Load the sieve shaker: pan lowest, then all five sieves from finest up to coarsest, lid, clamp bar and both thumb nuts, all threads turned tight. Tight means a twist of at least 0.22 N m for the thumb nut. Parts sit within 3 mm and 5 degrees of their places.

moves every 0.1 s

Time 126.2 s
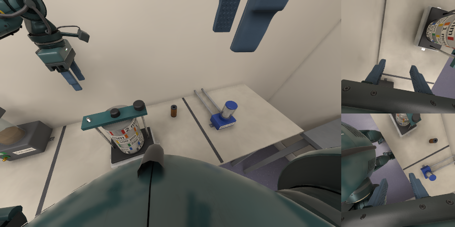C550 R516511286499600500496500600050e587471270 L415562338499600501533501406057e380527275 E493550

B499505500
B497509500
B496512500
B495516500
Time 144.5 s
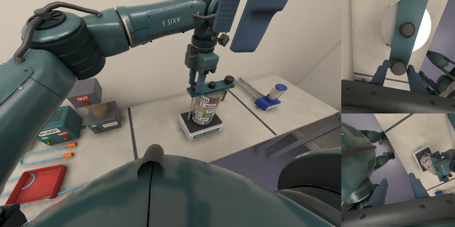C550 R516511286499600500496500600050e587472270 L521564337499600500542500409043e456519303 E493550

L500500500500446500500
L500500500501446500500
L500500500501446501500
L500500500500445501500
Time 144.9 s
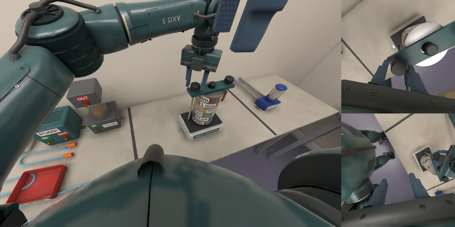C550 R516511286499600500496500600050e587472270 L521565337499600500595501469043e456518302 E493550

L500500500500445500500
L500500500501446500500
L500500500501446501500
L500500500500445501500
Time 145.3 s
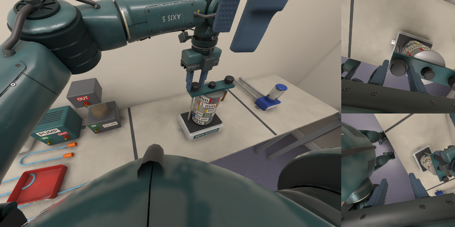C550 R516511286499600500496500600050e587472270 L521565337499600500587500550043e456516302 E493550

L500500500500445500500
L500500500501446500500
L499500500501446501500
L500500500500446500500
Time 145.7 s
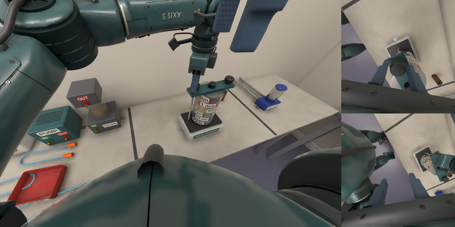C550 R516511286499600500496500600050e587472270 L521565337499600500522500598043e456513301 E493550

L500500500500449500500
L500500500500468500500
hold
hold
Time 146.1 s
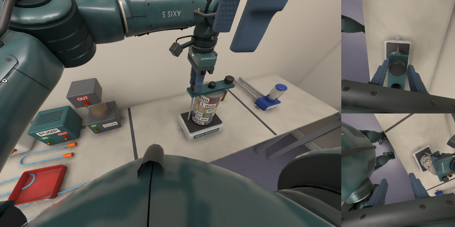C550 R516511286499600500496500600050e587472270 L521565337500600500483500599043e456512300 E493550

L500500500500500500493
hold
hold
L500500500500500500493
